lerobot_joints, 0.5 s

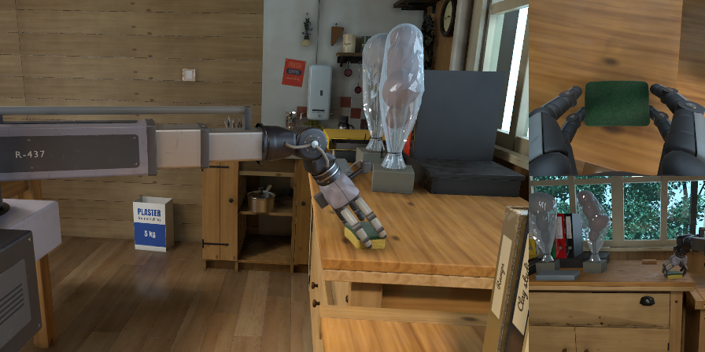R joints 70 77 92 -4 -54 98, 312 -748 31, 15 -57 -81, -97 -24 0, 97, tips 18 -57 146, 18 56 147, -18 51 147, -18 -52 147. Torso joints 812. Camera -643 -578 376, 97 6 -23, 7 -100 2
{"j1.pos": 69.6, "j2.pos": 76.8, "j3.pos": 91.7, "j4.pos": -4.5, "j5.pos": -54.1, "j6.pos": 97.8, "grip.pos": 77, "thumb_x.pos": 17.9, "thumb_y.pos": -57.3, "thumb_z.pos": 146.2, "index_x.pos": 18.4, "index_y.pos": 55.7, "index_z.pos": 146.8, "middle_x.pos": -18.4, "middle_y.pos": 51.3, "middle_z.pos": 147.3, "ring_x.pos": -18.4, "ring_y.pos": -51.8, "ring_z.pos": 147.5, "t1.pos": 812.0}

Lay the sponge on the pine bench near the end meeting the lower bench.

{"j1.pos": 69.5, "j2.pos": 77.1, "j3.pos": 92.0, "j4.pos": -4.5, "j5.pos": -54.2, "j6.pos": 97.8, "grip.pos": 85, "thumb_x.pos": 17.9, "thumb_y.pos": -62.3, "thumb_z.pos": 146.2, "index_x.pos": 18.4, "index_y.pos": 61.5, "index_z.pos": 146.4, "middle_x.pos": -18.4, "middle_y.pos": 61.0, "middle_z.pos": 146.8, "ring_x.pos": -18.4, "ring_y.pos": -61.5, "ring_z.pos": 146.7, "t1.pos": 811.9}
